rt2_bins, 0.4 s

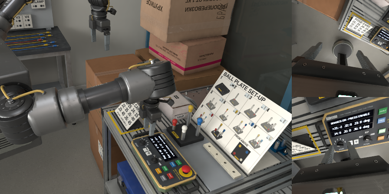R 570 -181 112, 0 -1 -100, -20 -98 0, 42. L 550 190 377, 0 0 -100, 0 -100 0, 110. Base. Camera -45 -889 862, 54 65 -53, 79 -61 6

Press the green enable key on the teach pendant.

0 138 65 123 128 128 128 251 128 128 128 128 128 128 0 128 128 128
